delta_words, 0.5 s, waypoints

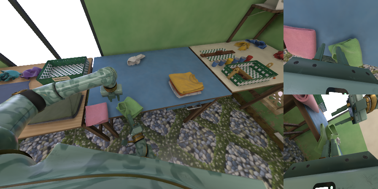R -79 566 233, -43 -5 90, 22 -97 6, 4. L -174 513 329, -7 100 3, 98 6 20, 37. Base. Head 9 54. Camera 1370, 0 81 58, 100 0 0

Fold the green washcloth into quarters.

R right 5 up 1 near 3 tipnear 2 ccw 11 tipright 2 close 4 B500500500
